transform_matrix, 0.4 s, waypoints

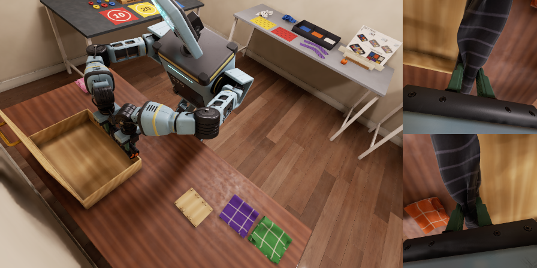R 537 -76 149, 0 -1 -100, 100 0 0, 23. L 537 69 151, 1 -1 -100, -100 -1 0, 25. Base. Camera 872 574 1005, -57 -29 -76, -63 75 19
right matrix: 0.005 1.000 -0.002 0.537 1.000 -0.005 -0.010 -0.076 -0.010 -0.002 -1.000 0.149; gripper: 0.023
left matrix: 0.010 -1.000 0.005 0.537 -1.000 -0.010 -0.010 0.069 0.010 -0.005 -1.000 0.151; gripper: 0.025
base: 0.000 0.000 0.000

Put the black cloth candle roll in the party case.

right matrix: 0.007 1.000 -0.003 0.537 1.000 -0.007 -0.011 -0.077 -0.011 -0.003 -1.000 0.150; gripper: 0.016
left matrix: 0.014 -1.000 0.006 0.537 -1.000 -0.014 -0.008 0.069 0.008 -0.006 -1.000 0.152; gripper: 0.018
base: 0.005 -0.012 0.000
